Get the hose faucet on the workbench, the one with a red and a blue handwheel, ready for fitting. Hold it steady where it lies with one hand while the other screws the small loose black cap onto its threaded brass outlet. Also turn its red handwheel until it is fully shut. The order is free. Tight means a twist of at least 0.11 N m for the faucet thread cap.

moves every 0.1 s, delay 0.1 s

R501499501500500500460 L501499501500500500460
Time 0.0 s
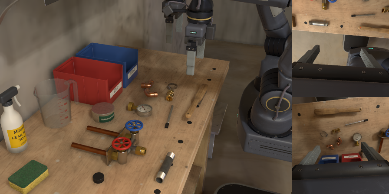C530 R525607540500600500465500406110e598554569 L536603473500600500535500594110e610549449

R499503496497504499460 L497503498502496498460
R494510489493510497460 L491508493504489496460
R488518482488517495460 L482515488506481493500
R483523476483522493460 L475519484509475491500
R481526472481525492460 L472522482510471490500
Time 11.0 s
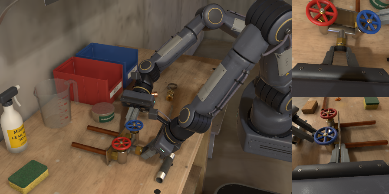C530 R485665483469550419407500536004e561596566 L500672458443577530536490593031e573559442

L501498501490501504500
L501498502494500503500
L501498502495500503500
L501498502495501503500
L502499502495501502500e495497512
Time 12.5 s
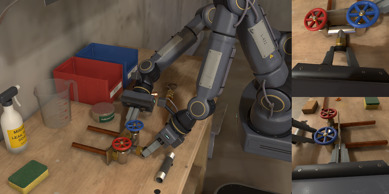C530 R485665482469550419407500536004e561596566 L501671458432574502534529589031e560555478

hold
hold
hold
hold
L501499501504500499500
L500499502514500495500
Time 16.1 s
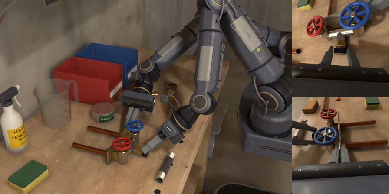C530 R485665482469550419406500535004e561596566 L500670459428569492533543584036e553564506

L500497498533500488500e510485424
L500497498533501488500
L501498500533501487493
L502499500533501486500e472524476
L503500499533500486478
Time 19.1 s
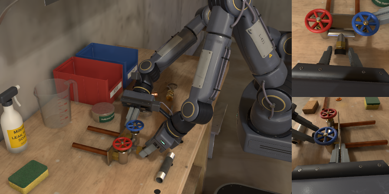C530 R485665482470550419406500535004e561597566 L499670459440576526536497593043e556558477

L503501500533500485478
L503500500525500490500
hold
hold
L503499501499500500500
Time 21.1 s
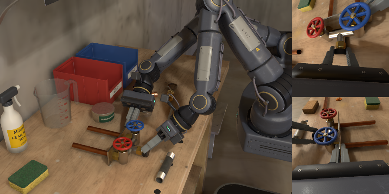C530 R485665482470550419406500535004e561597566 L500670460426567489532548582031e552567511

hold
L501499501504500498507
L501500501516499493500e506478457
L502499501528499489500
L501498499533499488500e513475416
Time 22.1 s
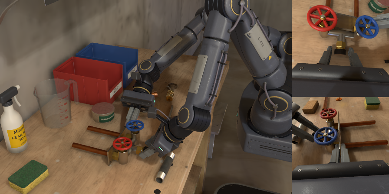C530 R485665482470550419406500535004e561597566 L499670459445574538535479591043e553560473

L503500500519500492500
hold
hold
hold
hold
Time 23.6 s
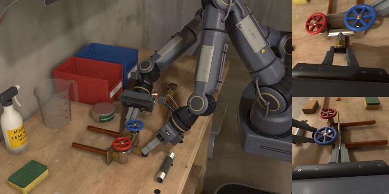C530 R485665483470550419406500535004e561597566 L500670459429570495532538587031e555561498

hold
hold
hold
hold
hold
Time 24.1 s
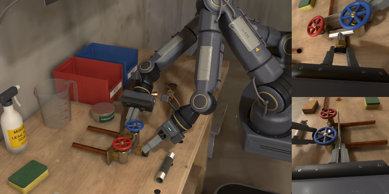C530 R485665483470550419406500535004e561597566 L500670459427567488531548582031e553568512

hold
L501499500503500498507
L501500500516500494500e504479458
L501500500528500490500
L500499498533500488500
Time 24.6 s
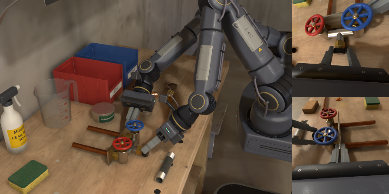C530 R485665482470550419406500535004e561597566 L500670460430572498533534588036e554564505

L500497498533500488500e504490432
L500497498533501487500
L502499500534501486493
L503501500534501486500e469527474
L503500501529500488478
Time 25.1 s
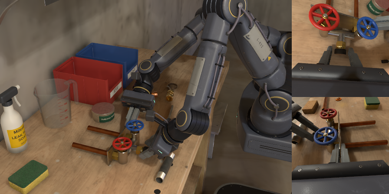C530 R485665482469550419406500535004e561596566 L499670459447573543534472590043e552561473

L503500500518500493500
L502499501507500498500
hold
L502499502496500501500
L502499503484500506500
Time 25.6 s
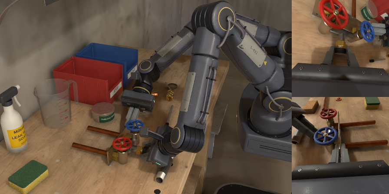C530 R485665482470550419406500535004e561596566 L499670458453567558530450581031e545568467

L502498503472501511500e524476524
L501498503466501513500
L501498503467501513500
L502499503466500513500e515489536
L504500504466500513500e497506566
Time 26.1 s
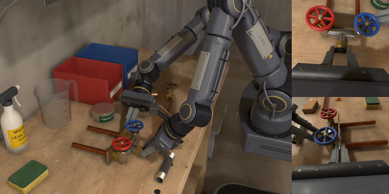C530 R485665482470550419406500535004e561597566 L499670459440576522535500594031e556558477

L504501504466500512500e486525591
L503500503469501510510e486537589
L503499501481501506505
hold
hold
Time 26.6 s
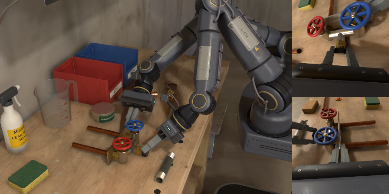C530 R485665483470550419406500535004e561596566 L500670460427567488530548582033e552568512

hold
hold
L501499501504500498507
L501500501516500494500e505479458
L501500500527500490500
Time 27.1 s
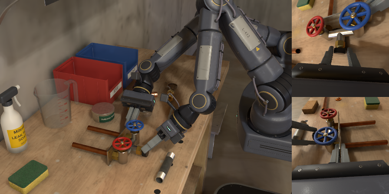C530 R485665482469550419407500535004e561596566 L500670460428569491532544584036e553567511

L500499499533500488500
L500497498533500488500e503490431
L501497498533501487500
L502499500534501486493
L502500500535501486500e470528473
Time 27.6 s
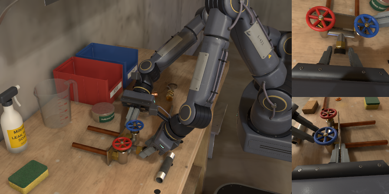C530 R485665482469550419407500536004e561596566 L499670459444575534535485592043e555559477

L503501500530500488478
L503500500518500492500
hold
hold
L503499502496500502500
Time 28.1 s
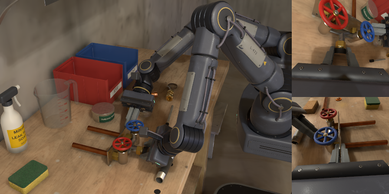C530 R485665482470550419406500535004e561596566 L499670458454567558530450581031e545568468

L502499503484500507500
L501498503472500511500e523475524
L501498503467500513500
L501498503466501513500e525479527
L502499503467501513500e516489534
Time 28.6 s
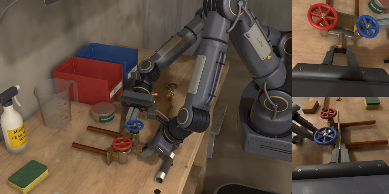C530 R485665482470550419406500535004e561597566 L499670459443576530535489593031e553560475

L503501504467500512500e499506562
L504501504467500512500e487525588
L504500503469500510500e486538592
L503499502480501506500
L502499501
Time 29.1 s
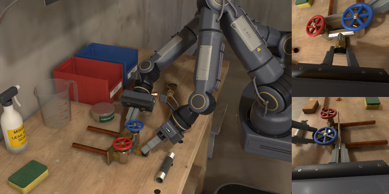C530 R485665482470550419406500535004e561597566 L500670460427568489531546583031e553565508

hold
hold
L502499501500500500510
L502499501500500500505
hold
hold
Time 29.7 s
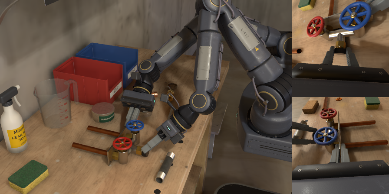C530 R485665482470550419406500535004e561596566 L500670460427567488531548582031e553568513

L501499500503500499500
L501499500515500495500e503480461
L501499500527501490507
L500498499532501488500
L500498499532501488500e504489433
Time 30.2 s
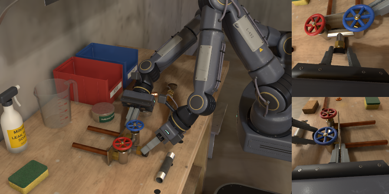C530 R485665482470550419406500535004e561596566 L500670460432573502534528590036e554561498

L500498499532500487500
L502500500533500486500
L502500500534500487493e470526472
L503500499531500488478
L503499500519501492500
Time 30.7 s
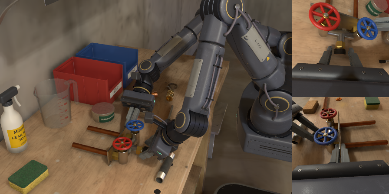C530 R485665482470550419406500535004e561597566 L499670459448572546533467588043e549564472

L503499501508501497500
hold
L502499502497500501500
L502499503485500506500
L502498503473501511500e523476524
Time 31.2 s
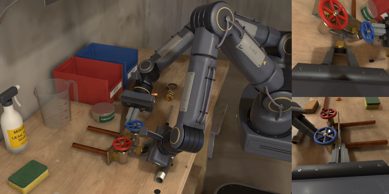C530 R485665482470550419406500535004e561596566 L499670458453567558530451582031e545568468

L502498503467501513500
L501498503466501514500e526479528
L502499504467500513500
L503501504466500512500e501503559
L504501503467500512500e487524586
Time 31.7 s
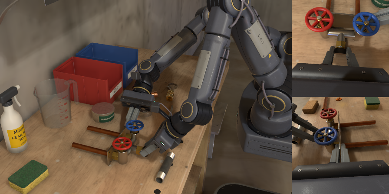C530 R485665482470550419406500535004e561597566 L499670459438576518535506593031e557557481

L503500503469501511510e485539594
L503499502480501507506
L502499501492501502500
hold
hold
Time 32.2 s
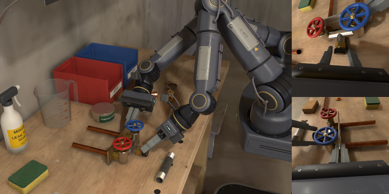C530 R485666482470550419406500535004e561596566 L500670460426567489531548582041e552569514

hold
hold
hold
L502499500502499499506
L501500500513500495500e501485471
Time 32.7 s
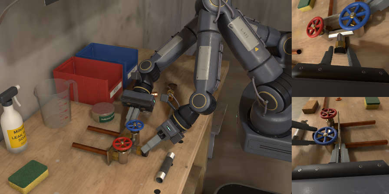C530 R485666482470550419406500535004e561596566 L500670460427567489532548582037e552569514

L500500500526500491500e503472439
L500499499532500488500
L501497499533500487500
L501497499533501487500
L501498499534500487494
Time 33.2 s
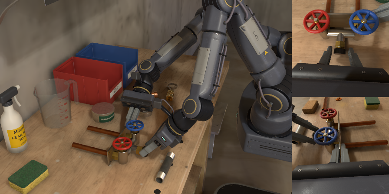C530 R485666482469550419406500535004e561596566 L499670459438576519535506593043e554559486

L502500500534500487500
L503500500531500487479
L503500500521501491500
hold
hold
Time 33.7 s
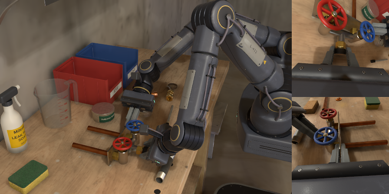C530 R485665482470550419406500535004e561596566 L499670458453567558531451582031e545568469

L503499502497500501500
L502499503486500506500e509488516
L502499503474500510500
L502499503468501513500
L502499503467501513500e525479528
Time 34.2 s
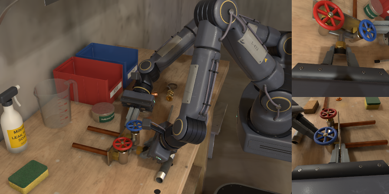C530 R485665482470550419406500535004e561597566 L499670459448573546533468589031e549564474

L502499503466501513500
L503500504467500512500e506500551
L504501504466500512500
L504501503468500511510
L503500502478501507505
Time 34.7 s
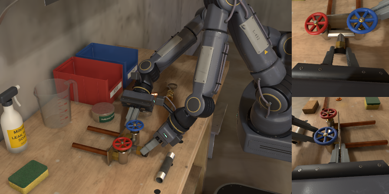C530 R485665482470550419406500535004e561597566 L499670459431573502533529590031e555560496

hold
hold
hold
L502499500
L502499500502500499507
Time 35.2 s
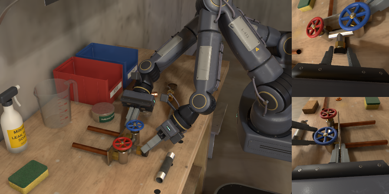C530 R485666482470550419406500535004e561597566 L500670460427567489531548582036e553568512

L501499500513500495500e504482464
L501500500525500490500
L500498499532500488500
L500497498533500488500e505488430
L500497499533500488500
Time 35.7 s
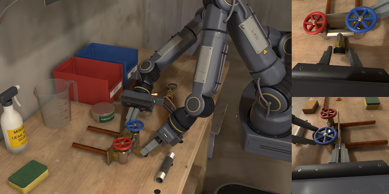C530 R485666482470550419406500535004e561597566 L499670460435575510535518592043e556558488

L502500500534501486493
L503500500534501486500
L503501500531500487478e469530476
L503500501520500492500
hold
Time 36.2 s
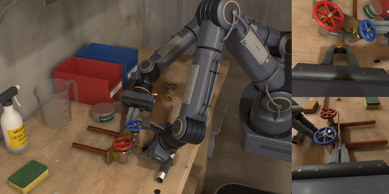C530 R485666482470550419406500535004e561596566 L499670459452569554532457584031e547566469

hold
L503499502498500501500
L502499503487500505500
L502499503474501510500
L502499503466501513500e528473527
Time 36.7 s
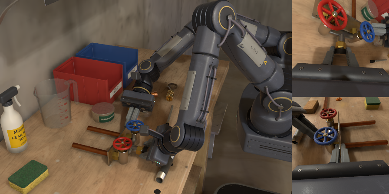C530 R485666482470550419406500535004e561596566 L499670459451569554531456584031e547566469

L502499503466500513500
L502499503466500513500e518486532
L503501504467500512500e502501555
L504501503468500511500e488521583
L504501503468500511500
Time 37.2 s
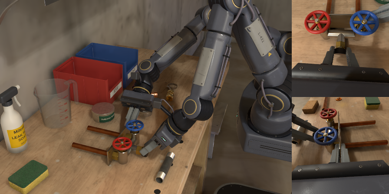C530 R485665482470550419406500535004e561597566 L499670459435575510534517592031e557557486

L503500502478501507500
hold
L502500500498500500500
L503500500499500500500
hold
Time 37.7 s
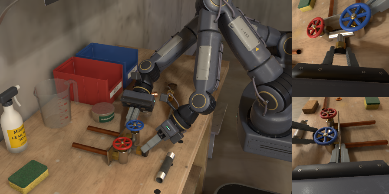C530 R485666482470550419406500535004e561596566 L499670460427567489531548582031e553568513

hold
L502500500500500499510
L502500500500500499506
hold
L502500500499500500500
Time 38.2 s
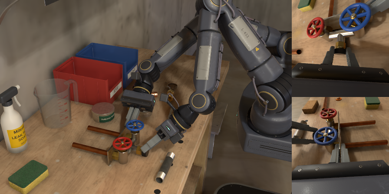C530 R485666482470550419406500535004e561596566 L499670460427567489531548582034e553568512

L502499500500500500500
L502499500510500496500e501490482
L501500500521500492506e499484462
L501500498527500490500e499481446
L502500499528500489500
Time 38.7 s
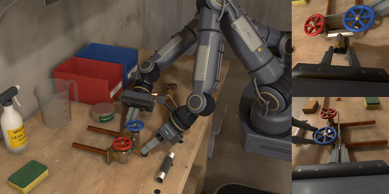C530 R485666482470550419406500535004e561596566 L499671460432573502534529589037e552565505

L502499499529500489500e496493447
L502499500528500489494
L502500501528501489500
L502499501527501489478
L502499500518500492500
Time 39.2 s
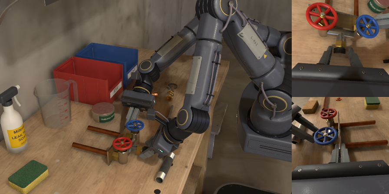C530 R485666482470550419406500535004e561596566 L499671459446574540535476591043e549563481

L502499501508500497500
hold
L502499502499500501500
L502499502493500503500e503497510
L502499502487500505500
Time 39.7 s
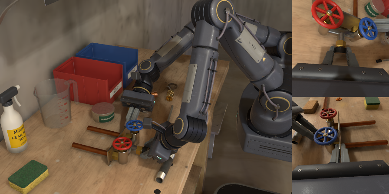C530 R485666482470550419406500535004e561596566 L499671459449572547533465588031e546566475

L502499502484500506500
L501499502483501507500
L501499502483501507500
L502499502483500507500
L502499502482500507500e506497524
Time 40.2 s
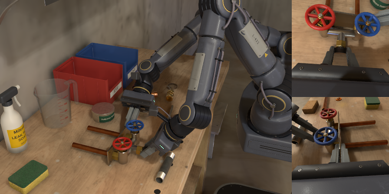C530 R485666482470550419406500535004e561597566 L499671459441576526535495593031e551561483

L502499502483501506500
L502499502489501504500
hold
L502499501499500500500
hold
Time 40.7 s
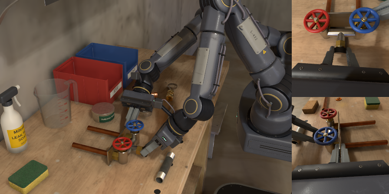C530 R485666482470550419406500535004e561596566 L499671459436576512535515592031e553561492

hold
L502499502494500503500
L502499502488500505500
L502500502485500505500e495517543
L502499502486501505500e493524548
L502499502490501503500
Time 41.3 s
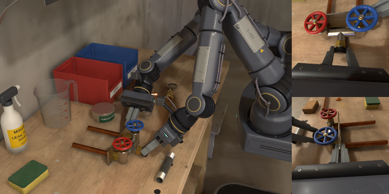C530 R485666482470550419406500535004e561596566 L500671459432573502533529590031e552564502

hold
L501499501
hold
L501499501500500500510
L501499501500500500505
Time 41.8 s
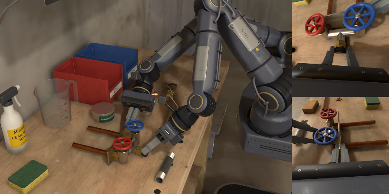C530 R485666482470550419406500535004e561597566 L500671459430571496533537587031e551568510

hold
hold
hold
hold
L501499500502500500507
L501500501513500495500
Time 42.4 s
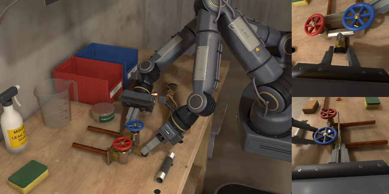C530 R485666482470550419406500535004e561597566 L500671460430571496533537587036e551568510

L501499501525500491500
L501498499531501489500e500483434
L501498499532501488493
L502499500533501487500
L502499500530500488478e478518467
